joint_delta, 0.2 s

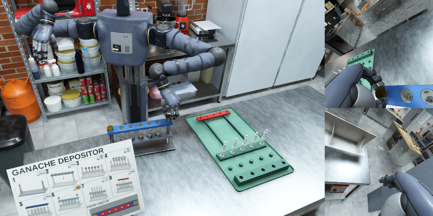R joints 87 73 -44 137 -92 103 -120, 378 -271 402, 0 0 -100, 100 0 0, 96, tips 15 -12 123, 21 106 124, 4 106 125, -13 107 122, -28 104 102. L joints 79 66 -88 128 48 -102 115, 456 328 184, 1 -2 -100, -58 -82 1, 21, tips 15 -29 124, 24 -65 125, 6 -65 125, -10 -43 55, -22 -42 51. Torso joints 830. Base. Camera 1350 443 914, -79 -13 -60, -18 98 2

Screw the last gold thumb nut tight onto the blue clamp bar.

R500495498497497502500500t500500500r500500500 L492498495493493508501485t502483495i498510497m500507497r500500500l501501500 B500500500
